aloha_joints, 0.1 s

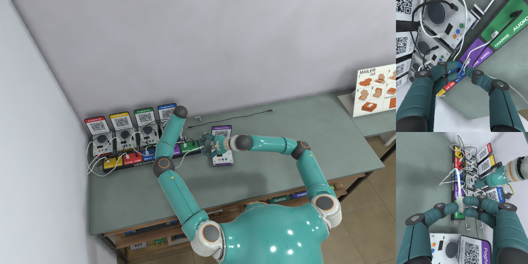R joints 90 33 -51 107 -127 61 -108, 524 148 246, 45 70 -55, 77 1 64, 7, tips 0 -14 130, 12 10 131, -12 10 131. L joints 108 49 -80 55 -100 88 -115, 686 284 162, 19 26 -95, -78 -54 -30, 12, tips 0 14 144, 12 -15 146, -12 -15 146. Torso joints 435. Base. Camera -212 320 1388, 58 -12 -80, -22 -98 -1
[1.884, 0.850, -1.397, 0.959, -1.749, 1.535, -2.000, 0.10, 0.000, 0.014, 0.144, 0.012, -0.015, 0.146, -0.012, -0.015, 0.146, 1.579, 0.584, -0.886, 1.864, -2.214, 1.063, -1.880, 0.06, 0.000, -0.014, 0.130, 0.012, 0.010, 0.131, -0.012, 0.010, 0.131, 0.435, 0.000, 0.000, 0.000]

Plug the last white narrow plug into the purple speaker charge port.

[1.884, 0.903, -1.339, 0.986, -1.687, 1.535, -1.906, 0.14, 0.000, 0.019, 0.145, 0.012, -0.017, 0.147, -0.012, -0.018, 0.146, 1.582, 0.582, -0.886, 1.838, -2.204, 1.050, -1.901, 0.00, 0.000, -0.008, 0.126, 0.012, 0.006, 0.129, -0.012, 0.007, 0.130, 0.435, 0.000, 0.000, 0.000]
